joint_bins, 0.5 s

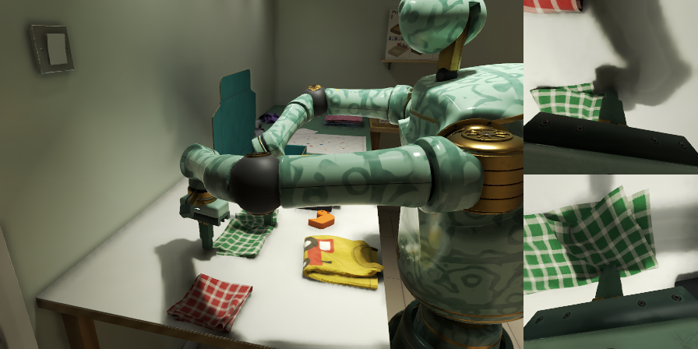R joints 104 22 -105 100 113 -90 105, 491 -68 794, 0 -2 -100, 1 -100 2, 0. L joints 99 15 -99 67 -118 94 101, 606 84 793, -1 -1 -100, 97 -24 -1, 0. Torso joints 212. Base. Camera 284 767 1266, 24 -90 -37, -97 -26 0

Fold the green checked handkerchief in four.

128 128 128 128 128 128 128 0 127 139 130 144 124 128 152 0 128 128 128 128
